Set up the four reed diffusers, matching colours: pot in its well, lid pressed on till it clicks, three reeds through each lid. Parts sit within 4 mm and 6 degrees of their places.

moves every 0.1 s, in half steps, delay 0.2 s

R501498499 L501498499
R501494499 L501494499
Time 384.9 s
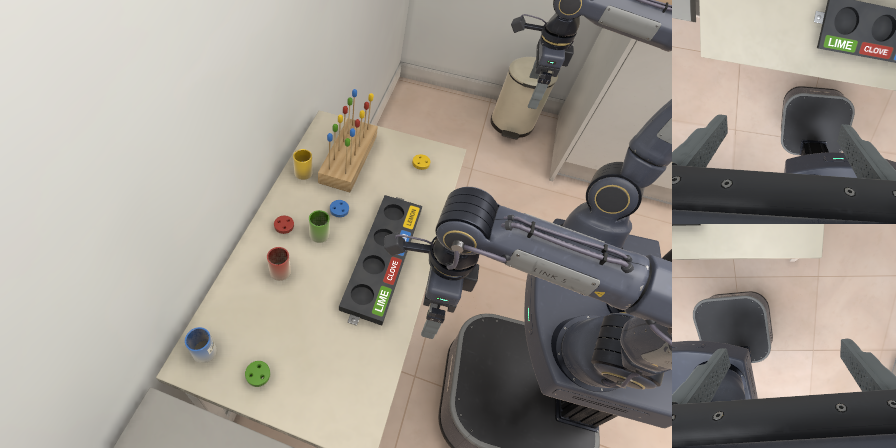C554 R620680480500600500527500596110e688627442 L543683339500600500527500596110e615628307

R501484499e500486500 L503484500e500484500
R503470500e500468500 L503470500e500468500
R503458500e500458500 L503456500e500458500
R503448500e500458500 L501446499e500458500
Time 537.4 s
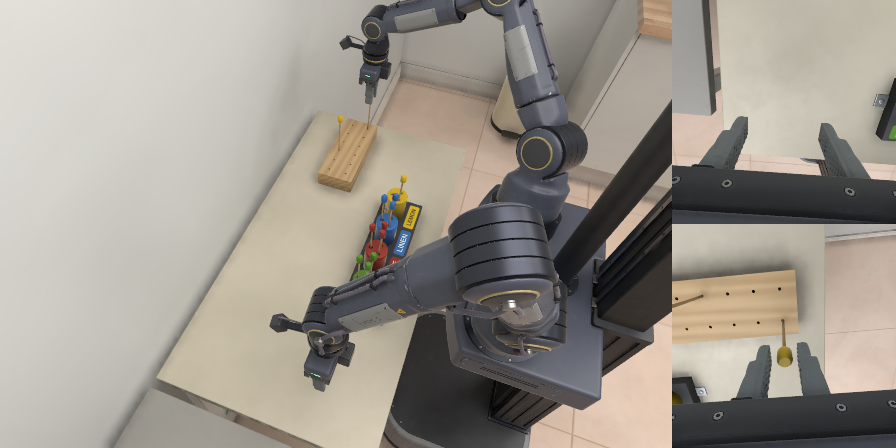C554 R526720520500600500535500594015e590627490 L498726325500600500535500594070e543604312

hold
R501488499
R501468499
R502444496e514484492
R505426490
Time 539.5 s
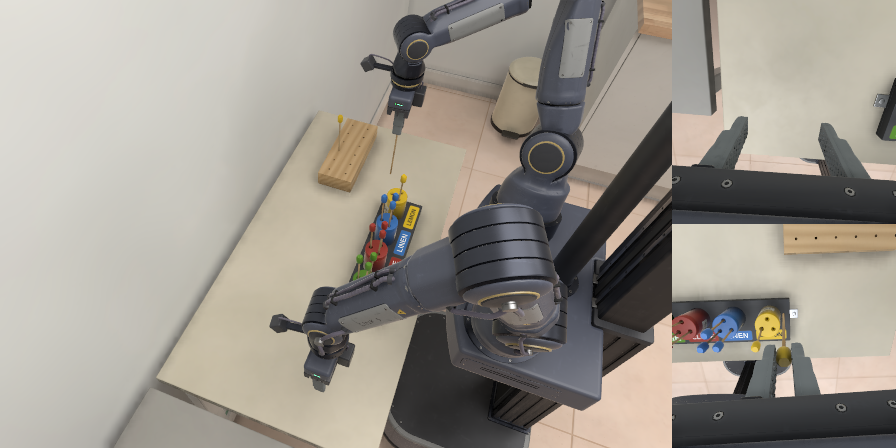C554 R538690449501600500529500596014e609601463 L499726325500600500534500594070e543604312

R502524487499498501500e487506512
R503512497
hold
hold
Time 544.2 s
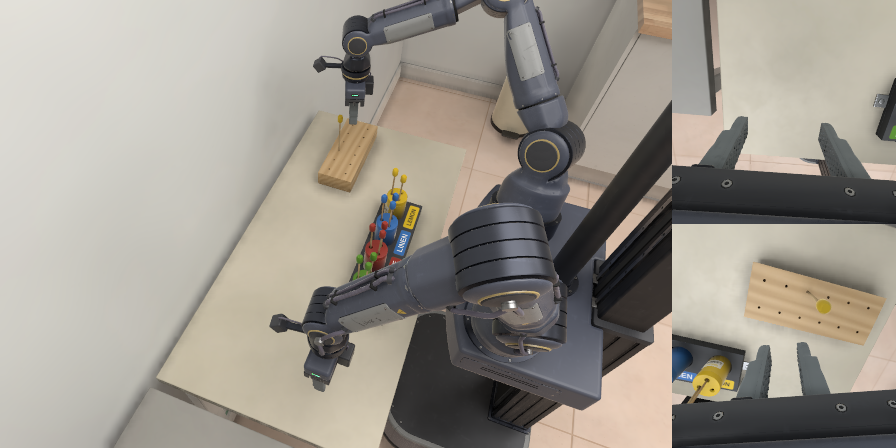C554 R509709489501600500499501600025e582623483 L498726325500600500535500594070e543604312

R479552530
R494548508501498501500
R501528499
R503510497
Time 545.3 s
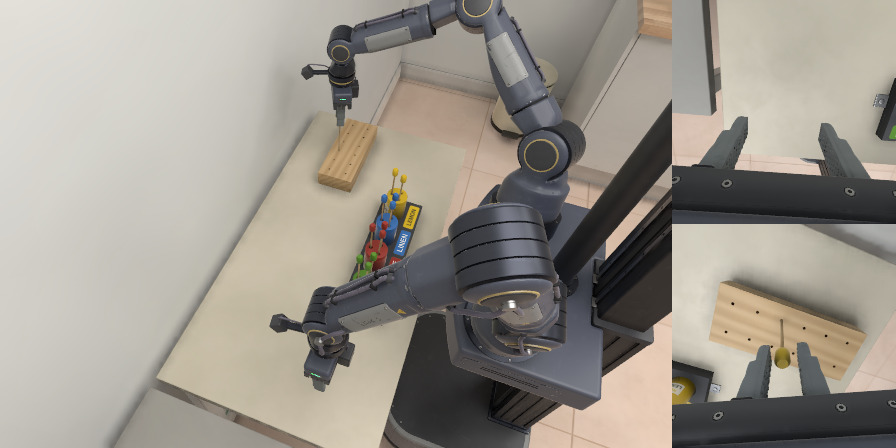C554 R504721497500600500492500600025e576632487 L498726325500600500535500594070e543604312

R501498499
hold
hold
R503498500500500500485
hold
R501498499
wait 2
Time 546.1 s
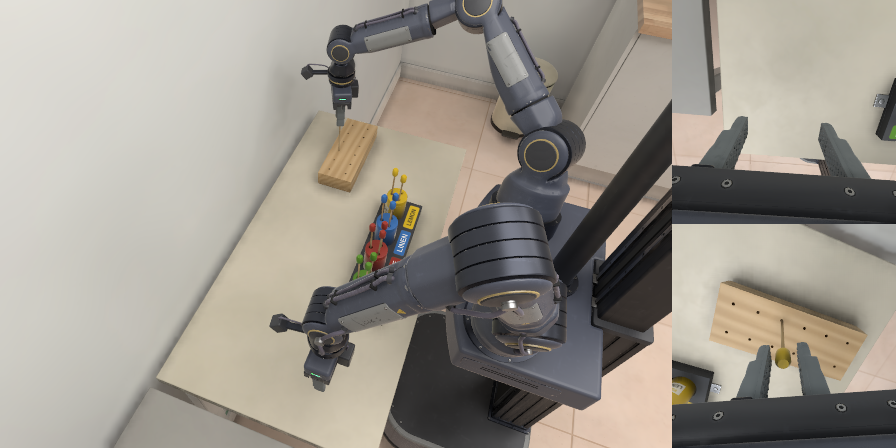C554 R504721497500600500492500600025e576632487 L498726325500600500535500594070e543604312

hold
R503488500
R501468499
R502444496500498500500e511484495
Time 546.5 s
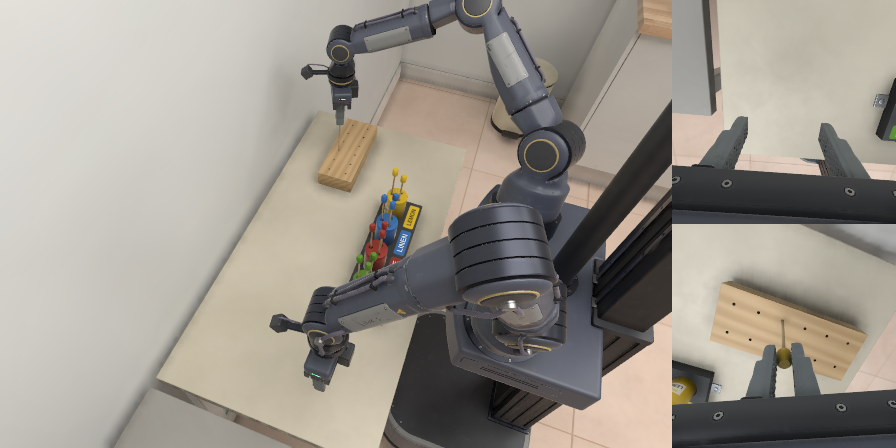C554 R504720497500600500492500600014e576632487 L498726325500600500534500594070e543604312

R506426492500494500500e517476492
R522424477500488500500e530462488
R543436449500482500500e544452483
R557452430500478500500
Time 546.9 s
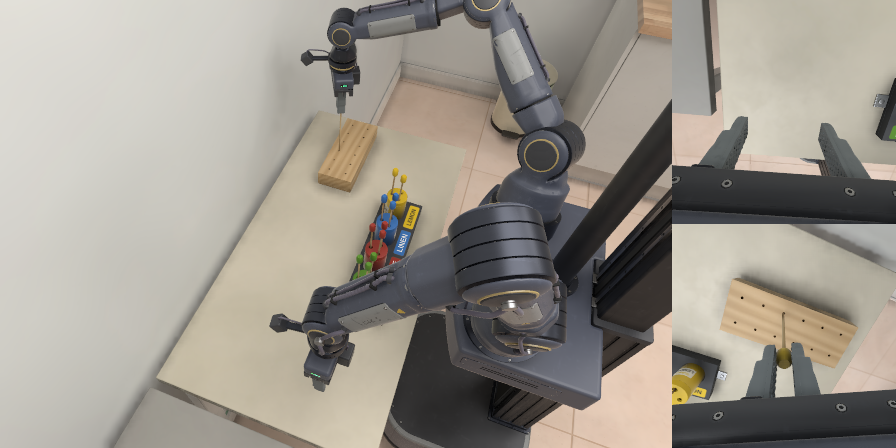C554 R505706494500600500487500599014e581626485 L498726325500600500535500594070e543604312

R563466421500476500500
R565472420499476499500
R565476420499476499500
R568476417497474500500
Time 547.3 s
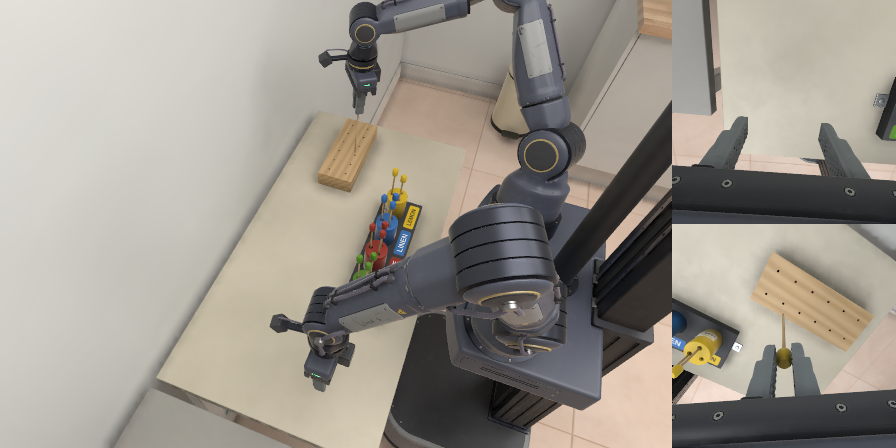C554 R518698478500600501471499596014e593614479 L499726325500600500534500594070e543604312

R568474417499474501500
R568474417500476500500
R566476419499476499500
R562480423499478499500
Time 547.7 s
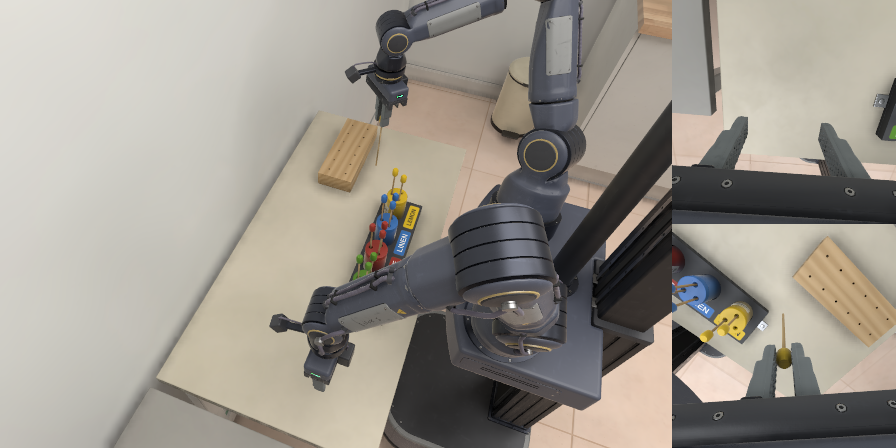C554 R532692461499600500453499588014e605605471 L499726325500600500535500594070e543604312

R556488431499480499500
R543504449500484500500
R525520471499490501500
R510524490497496500500
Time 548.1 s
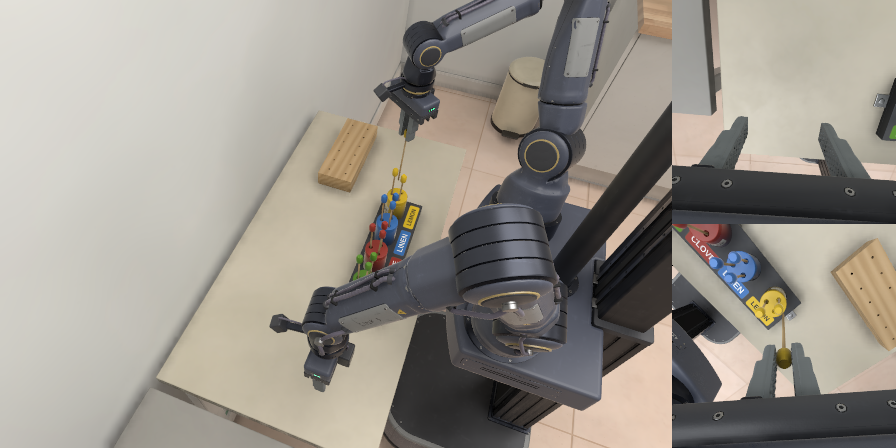C554 R544691447499600500441499580014e614601464 L499726325500600500534500594070e543604312

hold
hold
R501498499
hold
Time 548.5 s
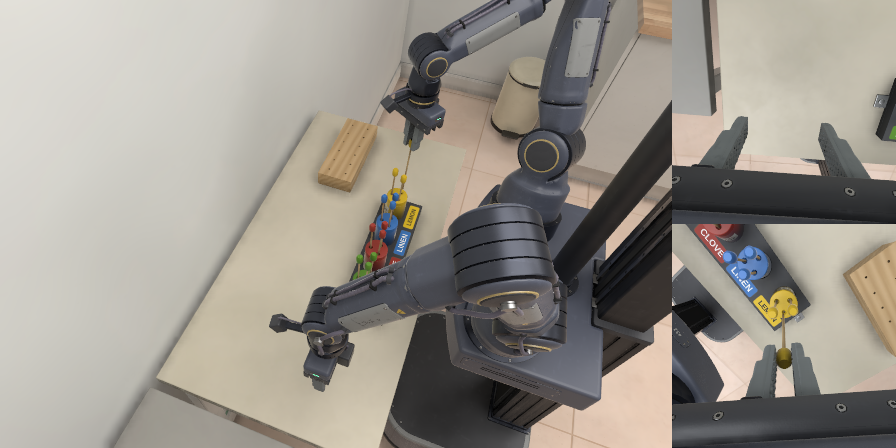C554 R545694445500600499439500579014e613601464 L498726325500600500535500594070e542604312

R501504499
R503512500503500500500
R503526500
R501540499
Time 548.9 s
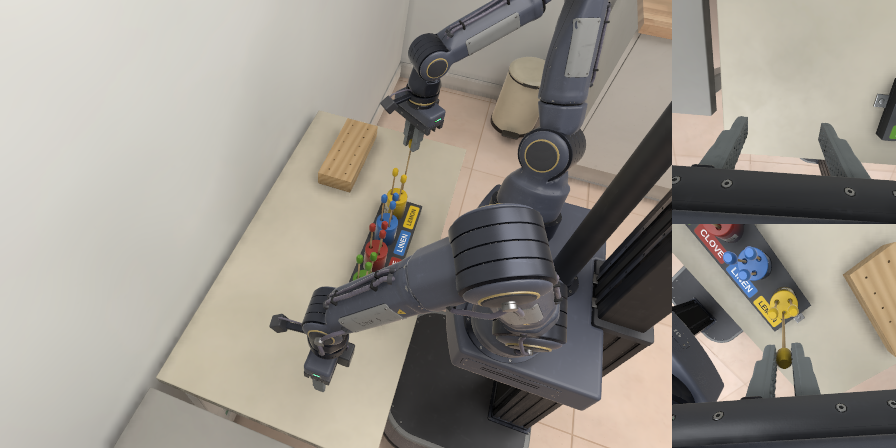C554 R545695445500600500439500579014e612601465 L498726325500600500534500594070e543604312

R501554499e467518529
R501562499e459524533
R503564500
R503560500
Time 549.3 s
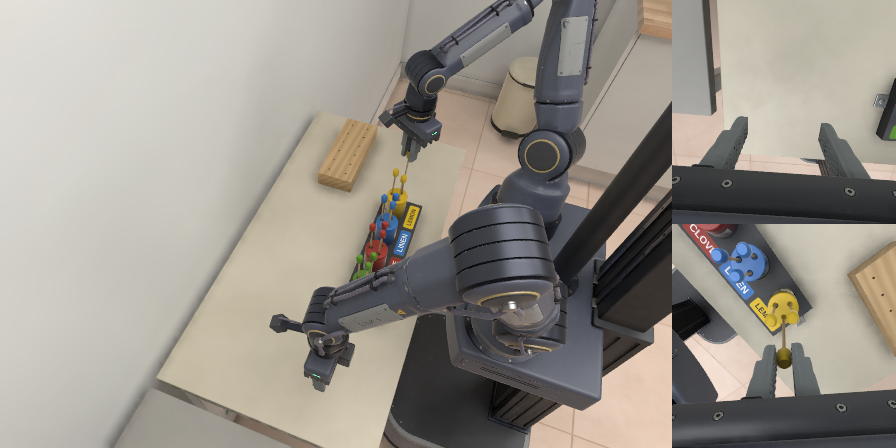C554 R545706445500600500439500579014e605605470 L498726325500600500535500594070e542604312

R501546499
R501530499
R503514500
R503506500
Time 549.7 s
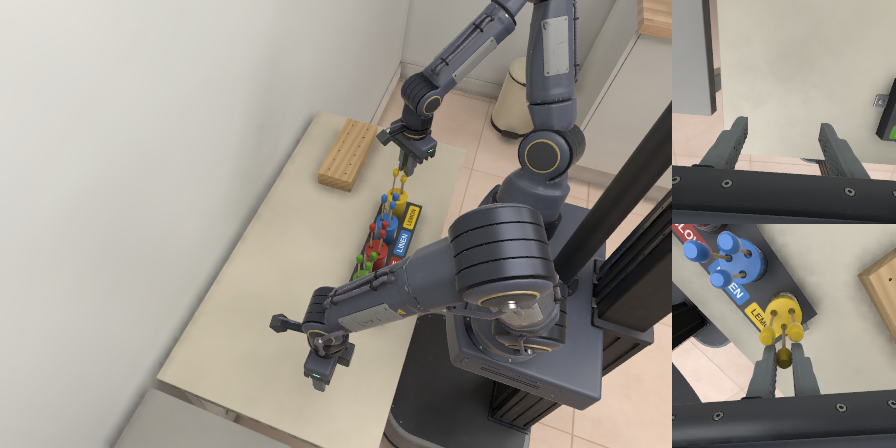C554 R545717445500600500439499579014e598609474 L498726325500600500535500594070e543604312

hold
hold
hold
R501498501500500500511
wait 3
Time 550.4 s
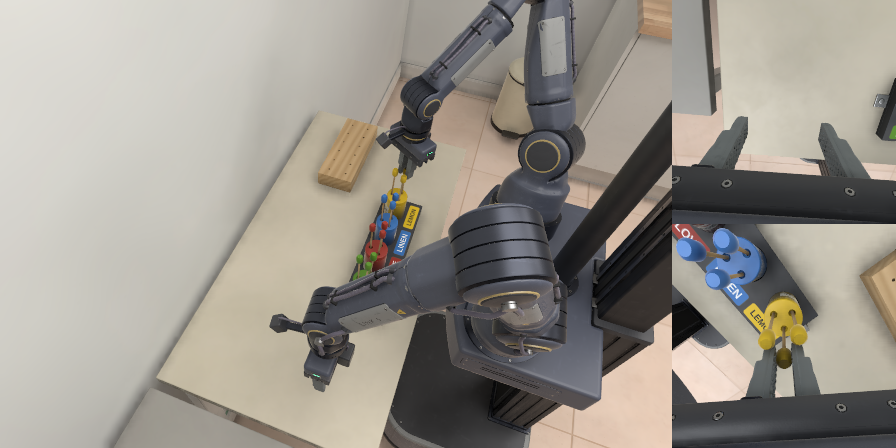C554 R545718445500600500439500579014e598609474 L498726325500600500534500594070e543604312

hold
hold
R501488499
R503470497
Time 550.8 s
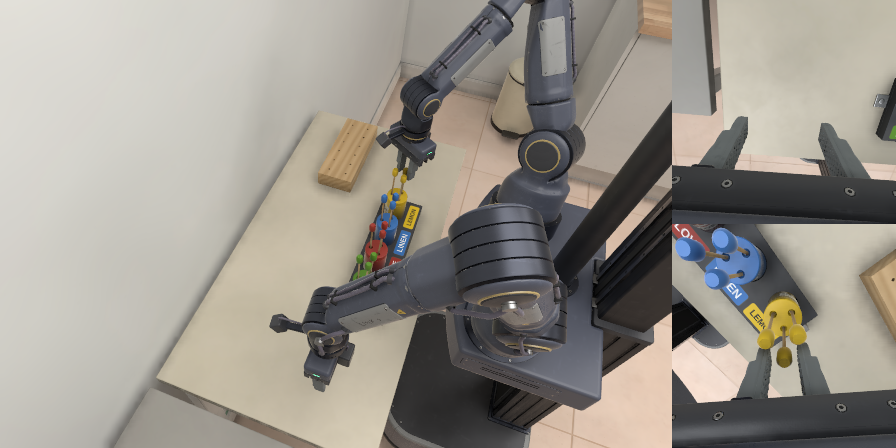C554 R545718445500600500439500579025e598609474 L498726325500600500535500594070e543604312

R508456509
R515450530
R522450556
R531452580
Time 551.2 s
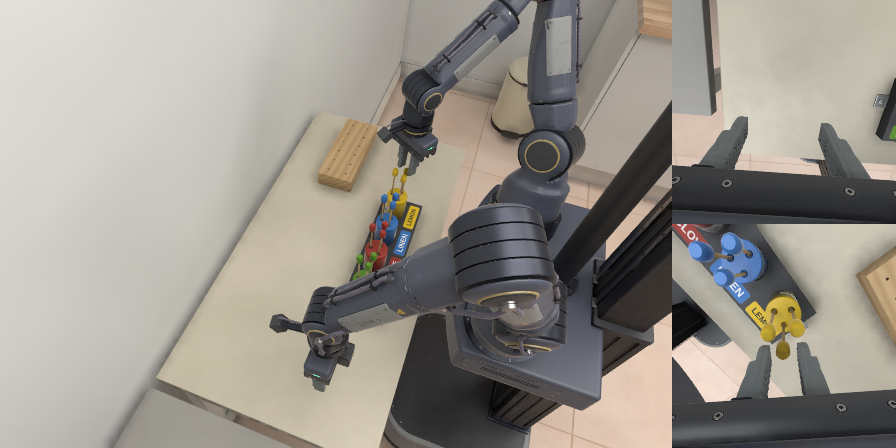C554 R545711446500600500439499579025e605605471 L498726325500600500535500594070e543604312

R538458593
R539464598
R533476582
R525494559
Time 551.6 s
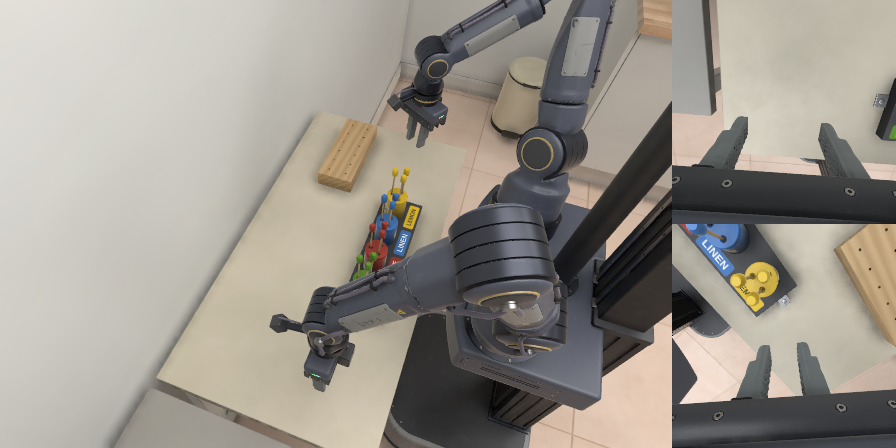C554 R552701464499600500439500579025e620600463 L499726325500600500535500594070e543604312

R516504534
R507504513
hold
hold
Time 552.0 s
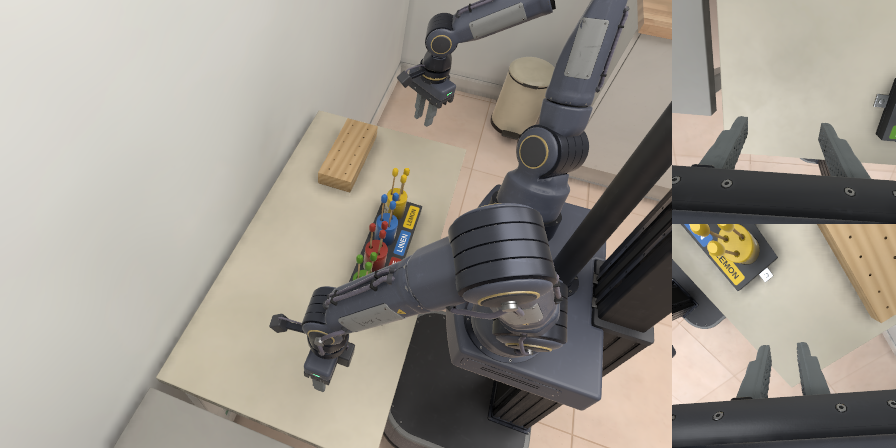C554 R556700475500600500439500579025e621600461 L498726325500600500534500594070e542604312

hold
hold
hold
hold
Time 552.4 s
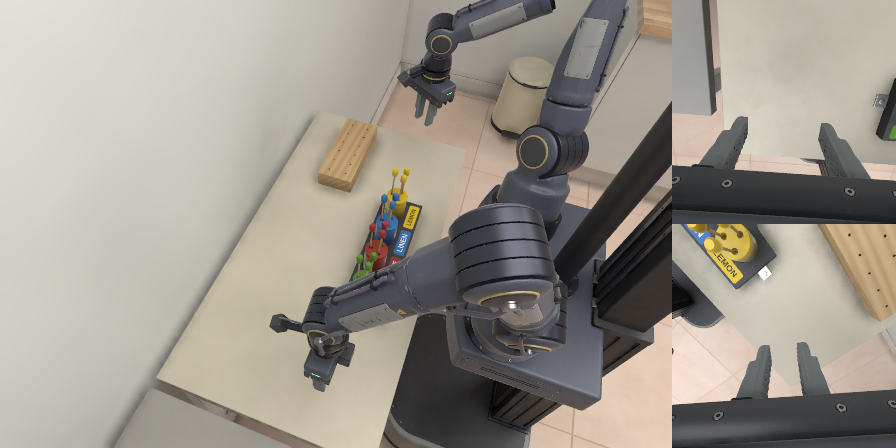C554 R556700475500600500439500579025e621600461 L498726325500600500535500594070e542604312

hold
hold
hold
hold
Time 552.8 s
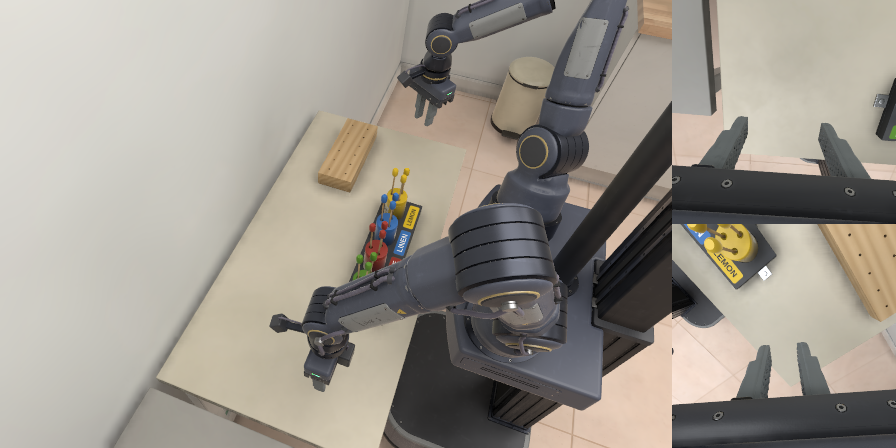C554 R556700475500600500439500579025e621600461 L498726325500600500535500594070e542604312

done
